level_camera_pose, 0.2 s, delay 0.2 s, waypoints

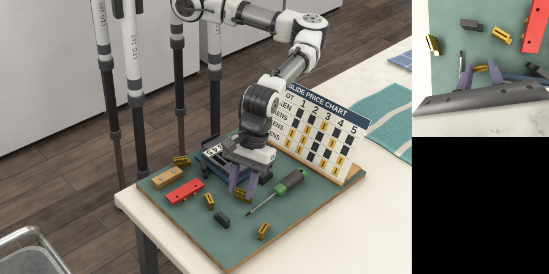R 82 867 871, -17 94 -29, -86 0 51, 35. Camera 915, 0 63 78, 100 0 0
R520717468483594471414500551035

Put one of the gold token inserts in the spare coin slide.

R520717468483595472415500552000
